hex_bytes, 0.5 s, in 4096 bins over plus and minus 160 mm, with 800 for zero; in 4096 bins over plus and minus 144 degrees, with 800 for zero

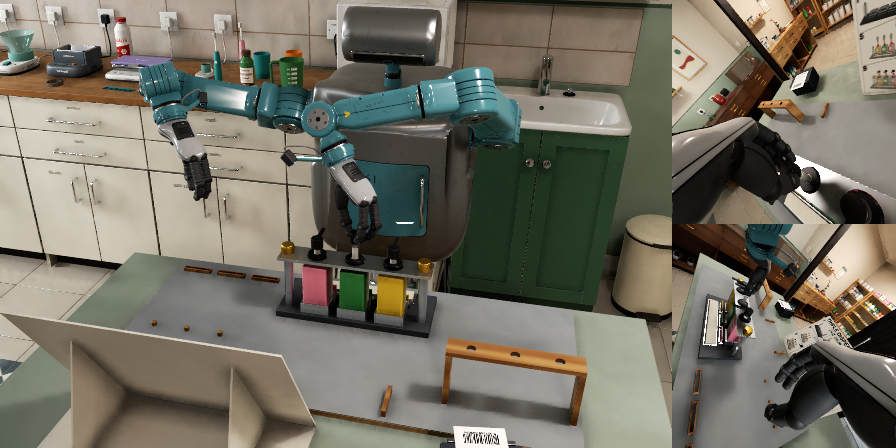R -280 581 1263, 1 100 1, 51 0 -86, 32, tips 15 23 124, 24 70 125, 6 70 125. L 35 629 1162, 0 100 0, -71 0 71, 15, tips 15 -31 124, 25 -60 125, 6 -62 125. Base. Camera 834, 0 46 89, 100 0 0

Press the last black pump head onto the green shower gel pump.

800800800800800800A9A80080080080080080080080080080480780B8007FC7FBFF88118028027F480B7FD800800800800800800
